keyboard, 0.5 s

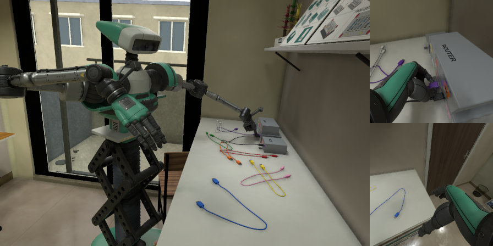R -86 246 677, 37 88 29, 61 0 -79, 96, tips 15 -12 123, 21 106 124, 4 106 125, -13 107 122, -28 104 102. L 515 531 1593, 52 86 -3, -5 -1 -100, 4, tips 13 -34 123, 15 -61 125, 6 -45 63, -10 -43 56, -22 -42 51. Base. Camera 568, 2 29 96, 100 -5 0

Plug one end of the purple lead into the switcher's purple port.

L> d6 f2 s4 q2 x4 thumb -2 0 -1
